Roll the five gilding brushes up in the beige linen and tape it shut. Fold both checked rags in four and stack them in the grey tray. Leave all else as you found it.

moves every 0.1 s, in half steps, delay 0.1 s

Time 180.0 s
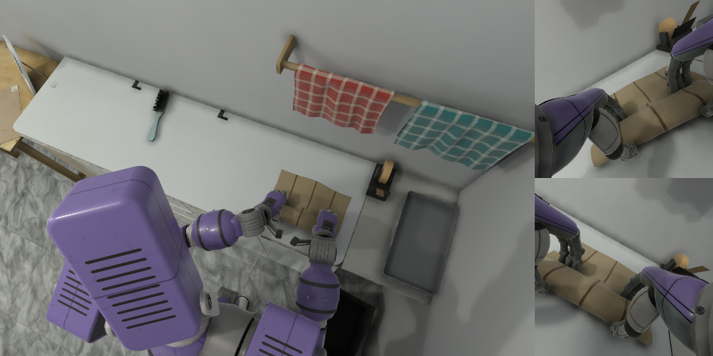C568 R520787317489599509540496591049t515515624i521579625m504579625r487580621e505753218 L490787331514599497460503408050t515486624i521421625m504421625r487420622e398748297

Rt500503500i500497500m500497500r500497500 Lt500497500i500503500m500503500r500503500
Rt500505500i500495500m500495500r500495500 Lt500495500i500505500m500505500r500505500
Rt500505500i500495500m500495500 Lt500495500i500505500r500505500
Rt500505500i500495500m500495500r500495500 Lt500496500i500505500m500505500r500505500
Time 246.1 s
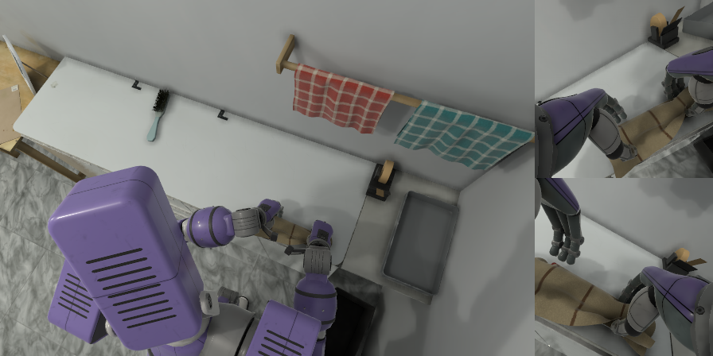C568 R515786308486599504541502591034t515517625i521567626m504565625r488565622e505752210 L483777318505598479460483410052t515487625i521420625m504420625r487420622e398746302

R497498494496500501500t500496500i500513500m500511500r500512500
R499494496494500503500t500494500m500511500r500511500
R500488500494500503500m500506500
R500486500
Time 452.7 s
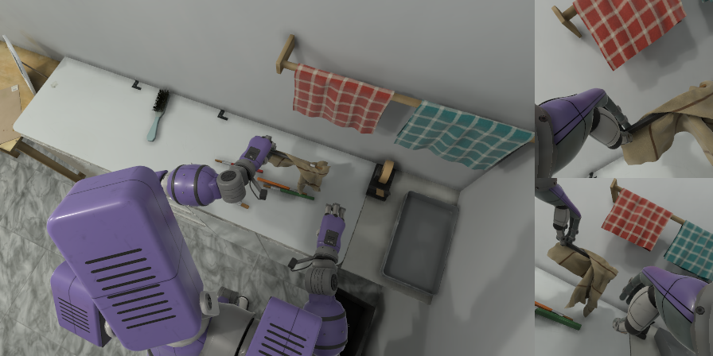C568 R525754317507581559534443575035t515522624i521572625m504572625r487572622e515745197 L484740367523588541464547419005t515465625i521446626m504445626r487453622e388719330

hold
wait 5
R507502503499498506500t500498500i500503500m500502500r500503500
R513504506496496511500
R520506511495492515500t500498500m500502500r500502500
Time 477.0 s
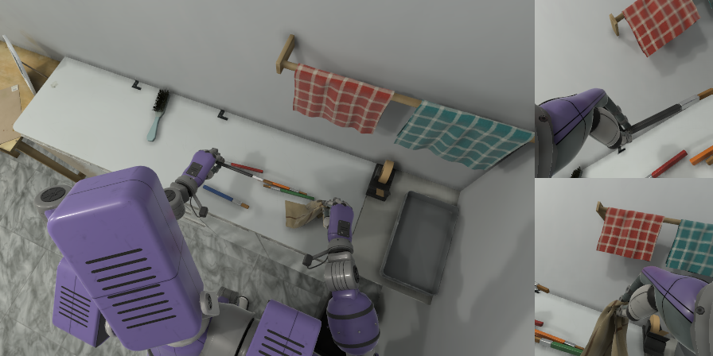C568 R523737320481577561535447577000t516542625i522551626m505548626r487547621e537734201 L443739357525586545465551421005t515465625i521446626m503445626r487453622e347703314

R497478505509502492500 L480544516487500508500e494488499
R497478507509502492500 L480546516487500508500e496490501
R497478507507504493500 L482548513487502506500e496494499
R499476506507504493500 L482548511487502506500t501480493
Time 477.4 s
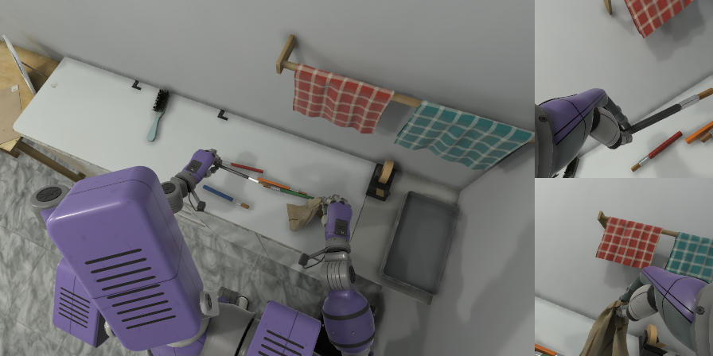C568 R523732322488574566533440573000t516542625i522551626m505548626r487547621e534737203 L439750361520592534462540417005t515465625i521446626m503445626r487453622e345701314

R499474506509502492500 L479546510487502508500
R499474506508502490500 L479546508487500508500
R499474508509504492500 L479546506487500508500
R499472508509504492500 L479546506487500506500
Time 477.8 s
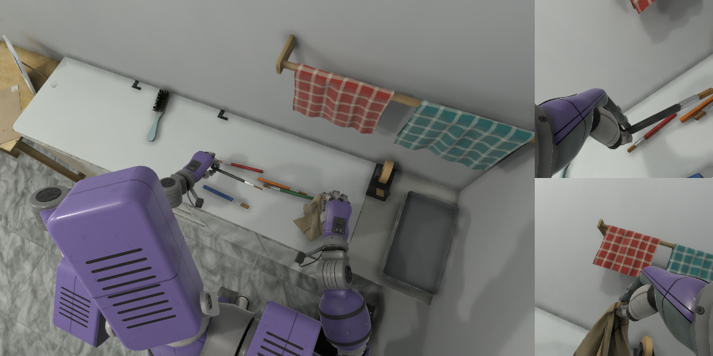C568 R523726323494570571531433568000t515542625i522551626m505548626r487547621e532740205 L434761362515596525459529414005t515465625i521446626m503445626r487453622e345701313

R499470508509502492500 L479546506485500507500
R500470510509502492500 L480546503485502509500
R502470512511504492500 L482546503485502509500
R500472512511504492500 L482546503485502509500
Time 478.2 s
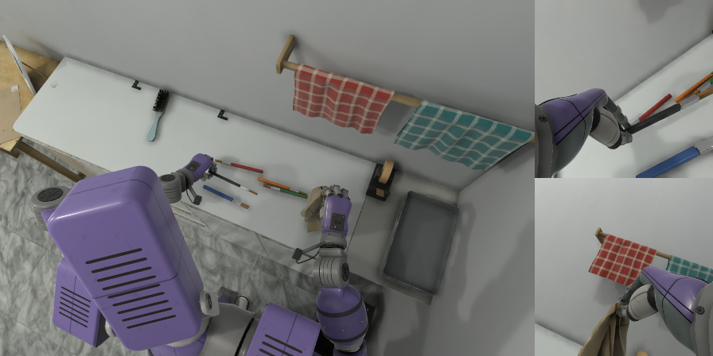C568 R523719326500565576528427562000t515542625i522551626m505548626r487547621e531742209 L429771363509599514457517411005t515465625i521446626m503445626r487453622e346702314

R499482508507502495500 L484548501487502508500
L486546500489502508500
L492526499493500505500
L498508500
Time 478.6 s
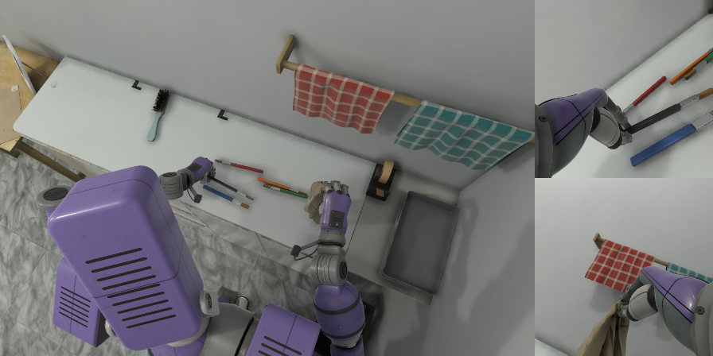C568 R523716327502562578527424560000t515542625i522551626m505548626r487547621e530743211 L426780363504600506455507411005t515465625i521446626m503445626r487453622e347704314

hold
hold
hold
hold
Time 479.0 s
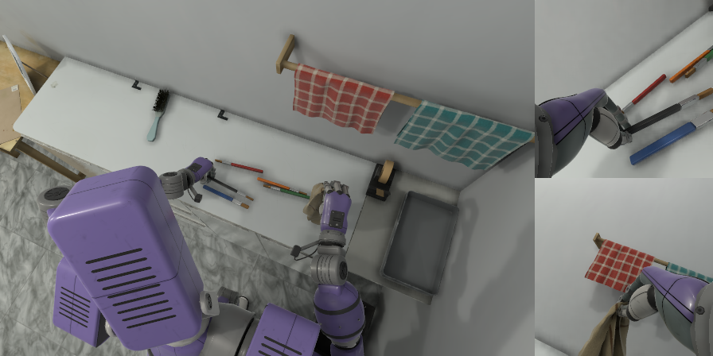C568 R523716327502562578527424560000t515542625i522551626m505548626r487547621e530743211 L426780363504600505455507411005t515465625i521446626m503445626r487453622e347704315

L500502500
L500504500
L500506500
L500508500
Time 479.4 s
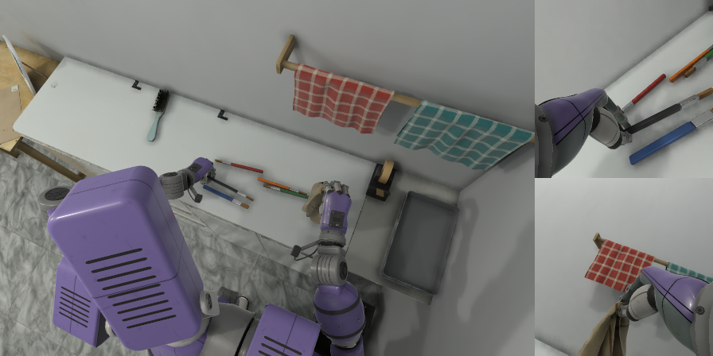C568 R523716327502562578527424560000t515542625i522551626m505548626r487547621e530743211 L426781363504600505455507411005t515465625i521446626m503445626r487453622e348704314

L500508500
L500508500
L500508500
L500506500e505498505
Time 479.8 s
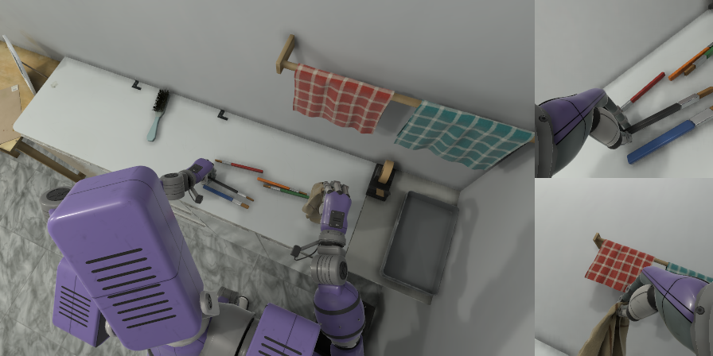C568 R523716327502562578527424560000t515542625i522551626m505548626r487547621e530743211 L426783363504600506455507411005t515465625i521446626m503445626r487453622e348706314

L500506500
L500508500
R500500500 L500510498
L500508500
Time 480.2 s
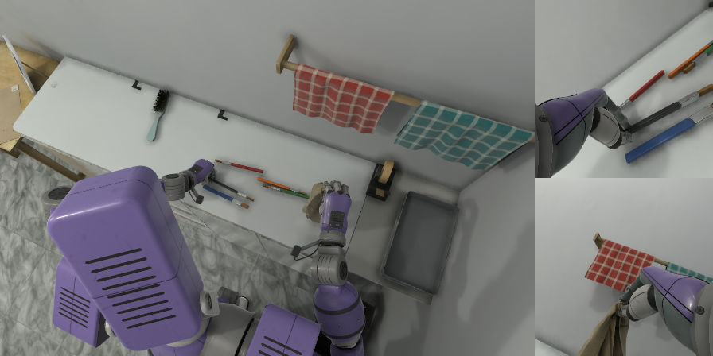C568 R523716327502562578527424560000t515542625i522551626m505548626r487547621e530743211 L426784363504600505455507411005t515465625i521446626m503445626r487453622e349705315

hold
L500502500
hold
hold
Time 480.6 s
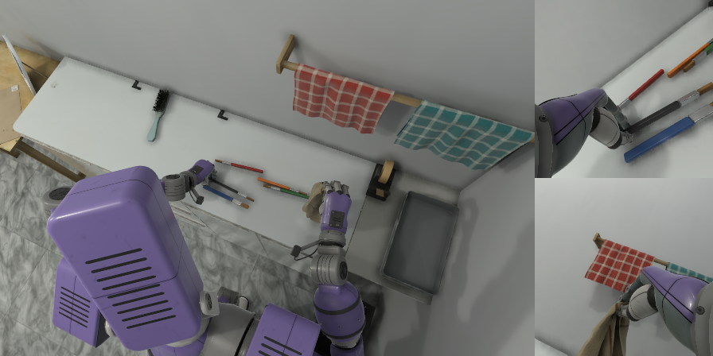C568 R523716327502562578527424560000t515542625i522551626m505548626r487547621e530743211 L426785363504600505455507411005t515465625i521446626m503445626r487453622e349706315

hold
Lt502480493m501509495
hold
hold
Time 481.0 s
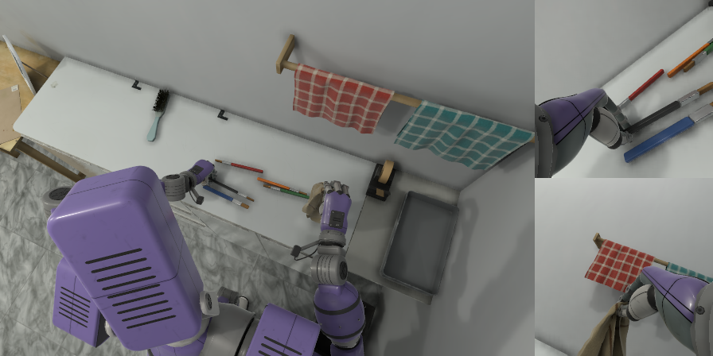C568 R523716327502562578527424560000t515542625i522551626m505548626r487547621e530743211 L426785363504600505455507411005t515465625i521446626m503445625r487453622e349706315

hold
L500502500
L500504500
L500506500
L500506500
hold
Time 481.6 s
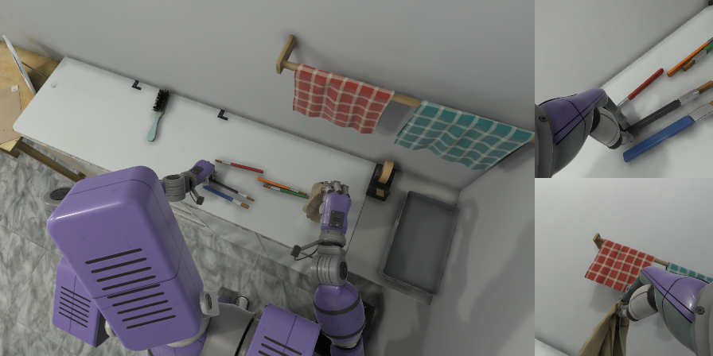C568 R523716327502562578527424560000t515542625i522551626m505548626r487547621e530743211 L426786363504600505455507411005t515465625i521446626m503445625r487453622e349707315

hold
Lt501483494i499510496m501507496
Lt500493498i500504499m501503499
L500500502t500501500i500499500m500499500
Lt500501500i500499500r500499500
Lt500501500i500498500m499498500r500497500
Lt500502500i500498500m500498500r500496500
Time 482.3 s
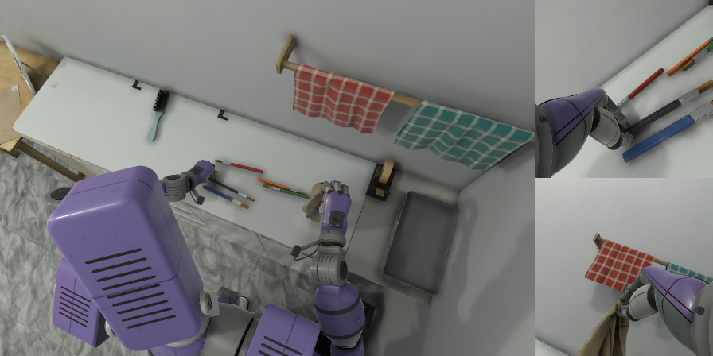C568 R523716327502562578527424560000t515542625i522551626m505548626r487547621e530743211 L426786363504600505455507411009t515467625i521444626m503444626r487453622e349707315

Lt500504500i500495500m500495500r500494500
Li500493499m500495499r500492500
Lt500500499i500495499m500496499r500488500
Lm501498500r500491500
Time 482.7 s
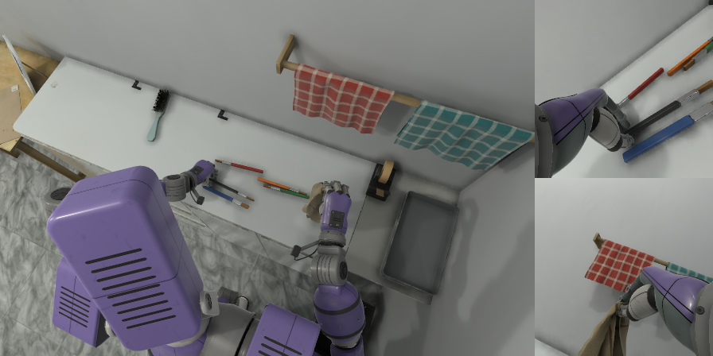C568 R523716327502562578527424560000t515542625i522551626m505548626r487547621e530743211 L426786363504600506455507411016t515471625i521440626m503439625r487446622e349707315

hold
hold
L500500502
hold
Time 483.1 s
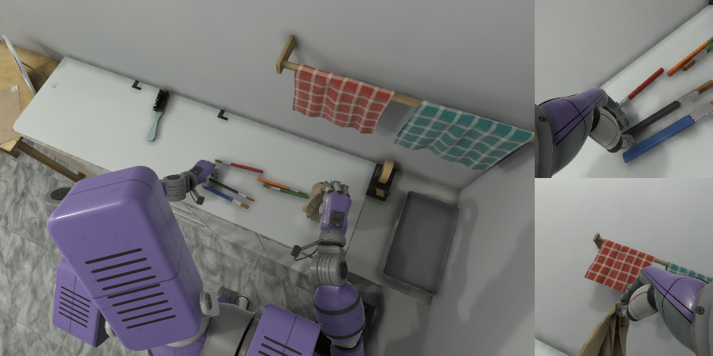C568 R523716327502562578527424560000t515542625i522551626m505548626r487547621e530743211 L426786363504600506455507411017t515469624i521437625m504437625r487437622e349707315

hold
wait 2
L500490500500500502500
L504476499
L514468502498498502500
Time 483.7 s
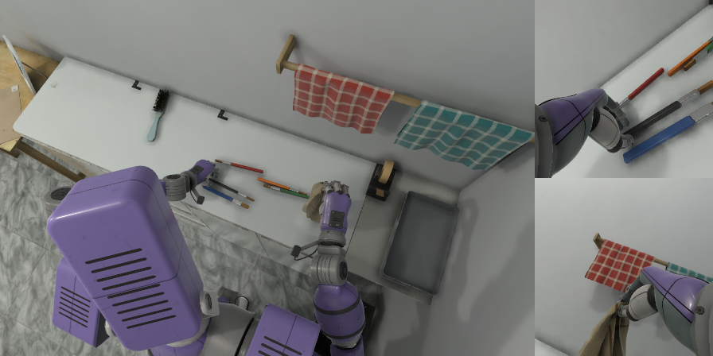C568 R523716327502562578527424560000t515542625i522551626m505548626r487547621e530743211 L426785363503600506455506411017t515469624i521437625m504437625r487437622e349706315

L525468502496496503500
L541476505
L550486508500498502500i500501500
L554492507500496502500
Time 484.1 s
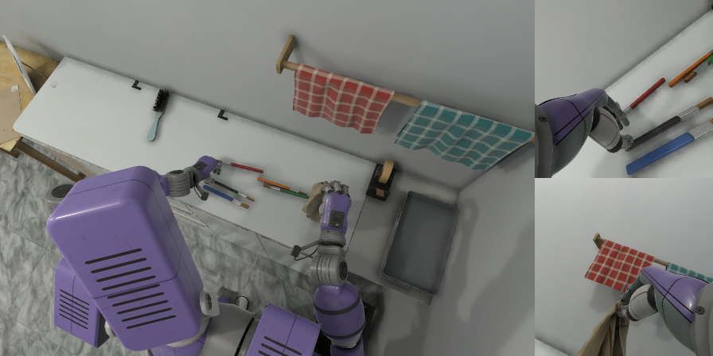C568 R523716327502562578527424560000t515542625i522551626m505548626r487547621e530743211 L432779363502600504457505410017t515469624i521437625m504437625r487437622e352706318

L552496507
L556496507498498500500
L556498505e547516524
L555502503498498500500
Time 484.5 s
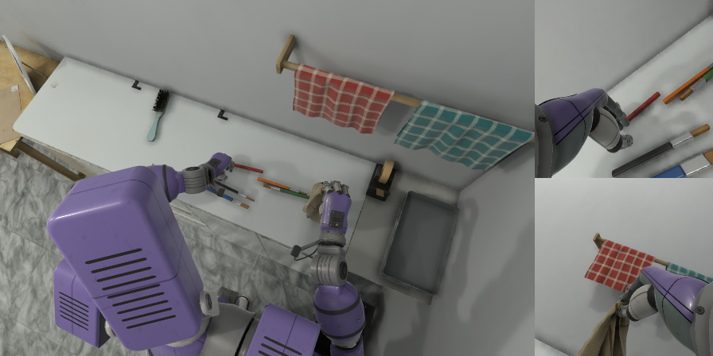C568 R523716327502562578527424560000t515542625i522551626m505548626r487547621e530743211 L443778365501600504459504409016t515469624i521438625m504437625r487437622e361712322

L553506503498496500500
L551512503498496500500
L549518502496496501500
L538518499
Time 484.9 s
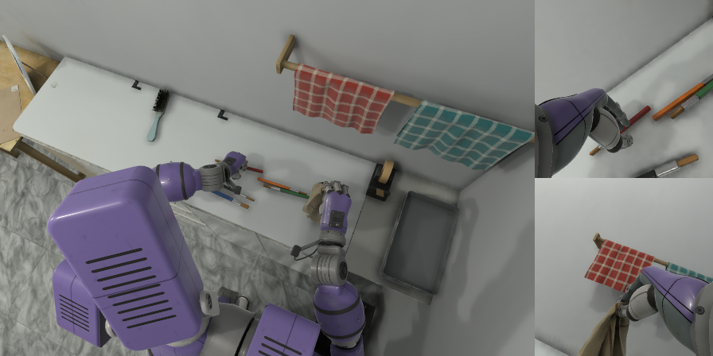C568 R523716327502562578527424560000t515542625i522551626m505548626r487547621e530743211 L457780366500600501461501408016t515469624i521438625m504437625r487437622e375718327

L526516499498498500500
L512510498
hold
L500500500
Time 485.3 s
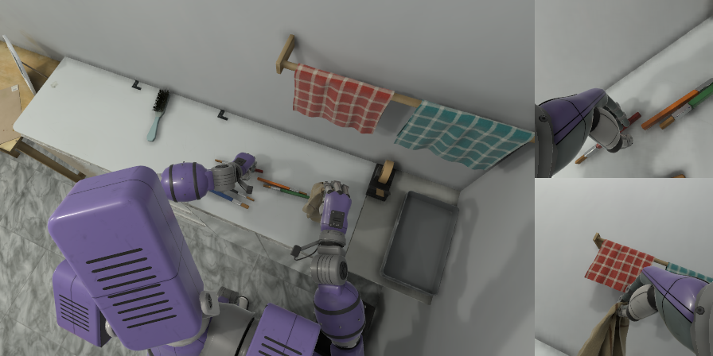C568 R523716327502562578527424560000t515542625i522551626m505548626r487547621e530743211 L461783366500600500462500407016t515469624i521438625m504437625r487437622e379720327

hold
hold
L500504500t500498500i500502500m500503500r500503500
L502506500t500496500i500504500m500505500r500505500
L504510497i500505500m500505500r500505500
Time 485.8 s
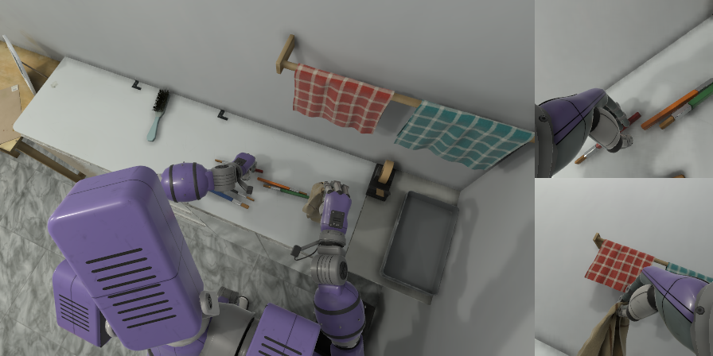C568 R523716327502562578527424560000t515542625i522551626m505548626r487547621e530743211 L461783366500600500462500407016t515469624i521438625m504438626r487438622e379720327

L504514497t500496500i500505500m500506500r500506500
L504516499t500497500i500505500m500506500r500506500
L504514499502500500500t500497500i500505500m500506500r500506500
L504510499t500496500i500505500
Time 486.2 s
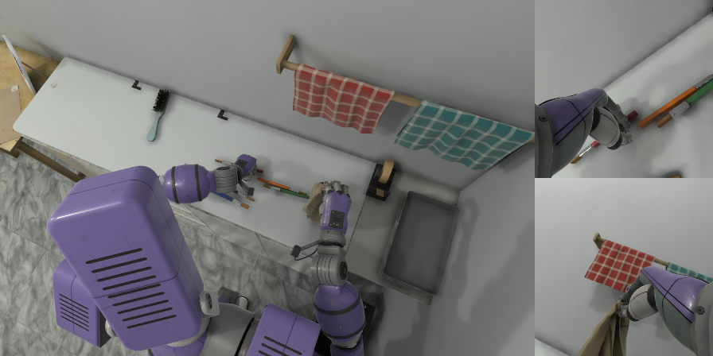C568 R523716327502562578527424560000t515542625i522551626m505548626r487547621e530743211 L462786365500600500463500407003t515464624i521445626m504446626r487446622e380722326

L502508500
Lt500496501m500501500
Lt500496500
Lt500497499i500503499m500501500
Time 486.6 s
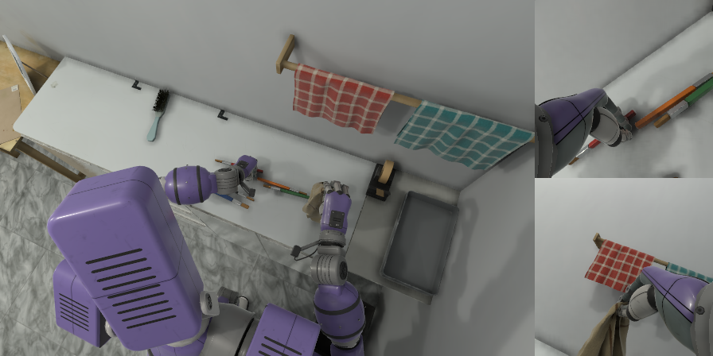C568 R523716327502562578527424560000t515542625i522551626m505548626r487547621e530743211 L463787365500600501462501407000t515461625i521448626m504450625r487449622e381722326

L500502500t500492497i500506498m500502499
Lt500496498i500504498m500501499
Li499503499
L502500500i499503499
L506500497
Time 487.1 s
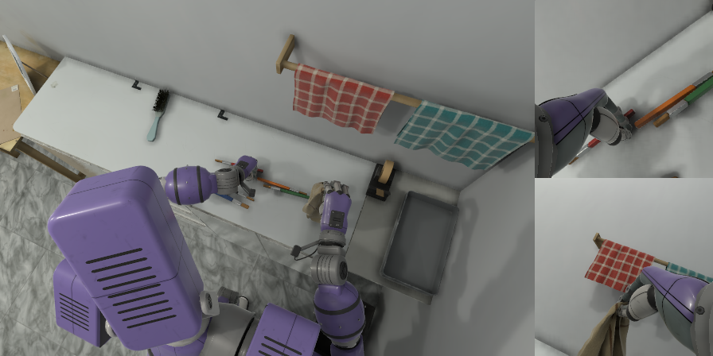C568 R523716327502562578527424560000t515542625i522551626m505548626r487547621e530743211 L463787365500600501462500407000t515459624i521449626m504451625r487449622e381722326

L510500496
L515500493
L517498493e517498505
L519498493
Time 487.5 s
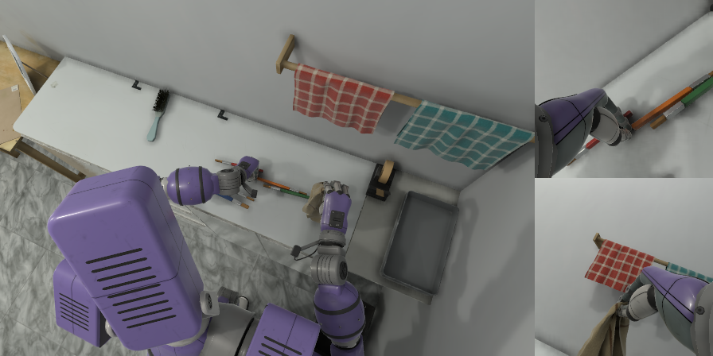C568 R523716327502562578527424560000t515542625i522551626m505548626r487547621e530743211 L465787364500600500463500407000t515459624i521449626m504451625r487449622e383723326

L517500493
L517502493
L517498493
L519498493
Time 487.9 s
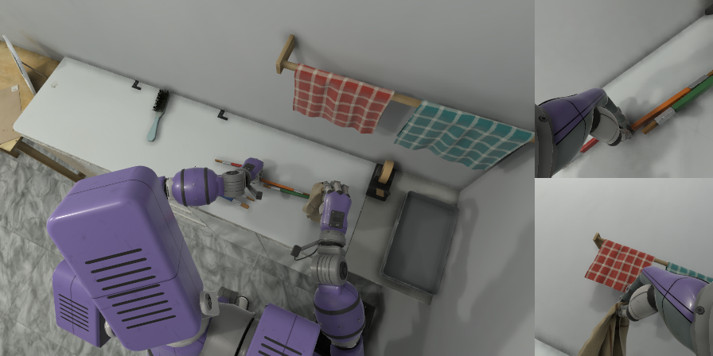C568 R523716327502562578527425560000t515542625i522551626m505548626r487547621e530743211 L469787363500600500462500407000t515459624i521449626m504451625r487449622e387723327

L517500493498500500500
L511500496
L506500499
L504500497
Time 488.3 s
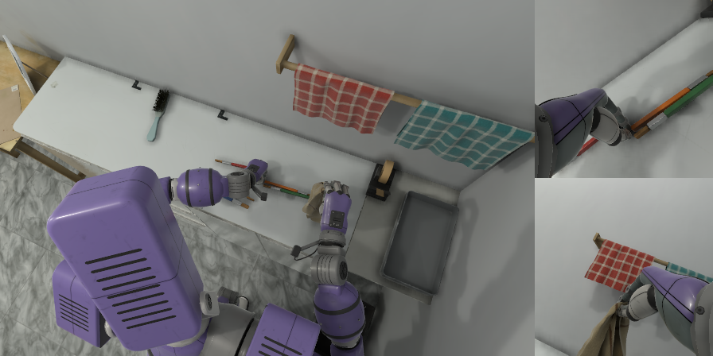C568 R523716327502562578527424560000t515542625i522551626m505548626r487547621e530743211 L472787361500600500463500407000t515459624i521449626m504451625r487449622e389724327

hold
hold
hold
hold
L496492503499496496500t501498499i500501499m500498500r500498500
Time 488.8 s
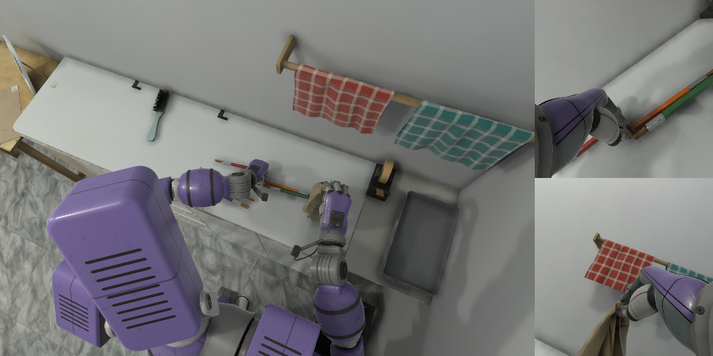C568 R523716327502562578527424560000t515542625i522551626m505548626r487547621e530743211 L472787361500600500463500407000t515459624i521449626m504451625r487449622e389724327

L495484505499494492500t500507501i500492501m500490501r500491500
L500476500499496492500t500517501i500483501m500478503r500479501
L511474492497498496500t500519500i500480500m500484500r500483500
L524476488500498498500i500485499m500486499r501491499
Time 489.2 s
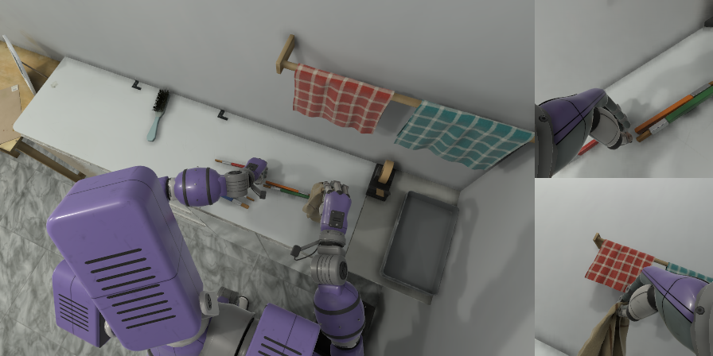C568 R523716327502562578527424560000t515542625i522551626m505548626r487547621e530743211 L473783361505600498466500406024t515473625i521434626m504433627r487432622e388723327

L532484486m500494499r500494499
L536492484t500503500r500496500e531502505
L536498484
L538502483
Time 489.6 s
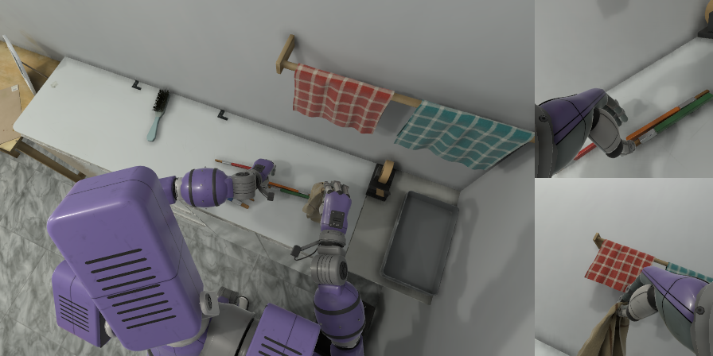C568 R523716327502562578527424560000t515542625i522551626m505548626r487547621e530743211 L480780358505600499466501406038t515479624i521427625m504427625r487427622e392724327

L536502484
L535502482
L537502481
L536504484
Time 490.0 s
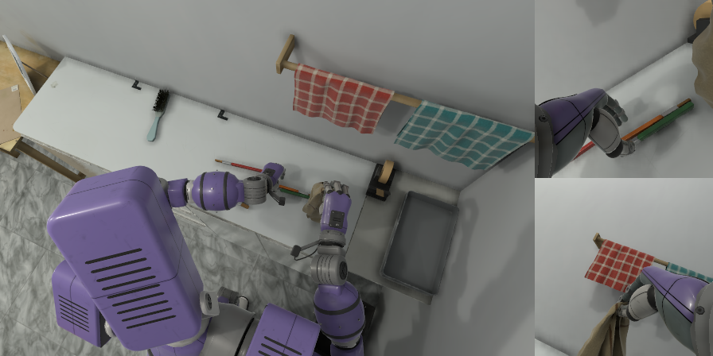C568 R523716327502562578527424560000t515542625i522551626m505548626r487547621e530743211 L488781354505600499466500406038t515480624i521427625m504427625r487426622e400726327

L534506484
L524510486e524502498
L515510491
L508506497
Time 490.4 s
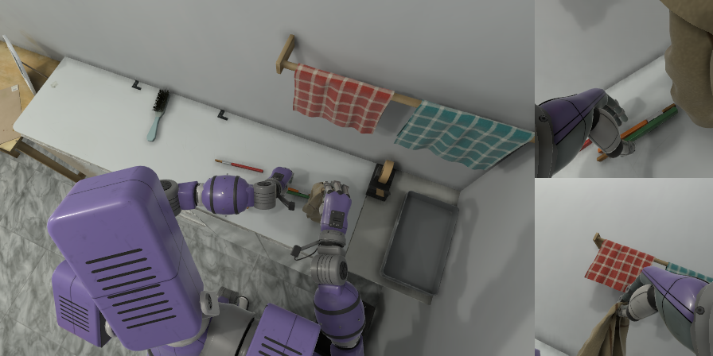C568 R523716327502562578527424560000t515542625i522551626m505548626r487547621e530743211 L494783351505600499466500406038t515480624i521427625m504427625r487426622e408727326

hold
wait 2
L500502500t500499500i500501500m500501500r500504500
L502506500t501494499i500503499m500502499
L504510499500500502500t500497500i500502500m500503500r500502500
